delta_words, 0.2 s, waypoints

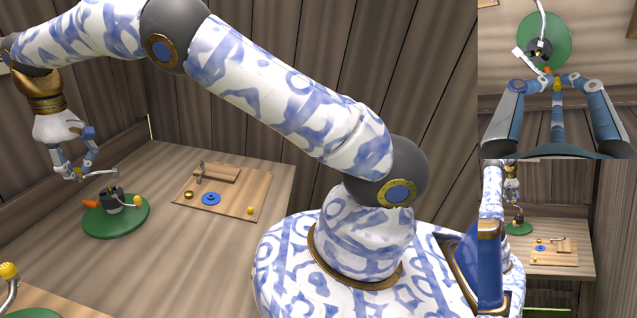R -364 339 485, 2 100 2, -81 3 -59, 13, tips 0 -15 146, 12 6 146, -13 7 146. Base. Camera 506, 2 52 85, 100 -3 0

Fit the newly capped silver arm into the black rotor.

R left 29 down 15 near 22 ccw 8 close 13t500506497i491495495m509496496 B500500500
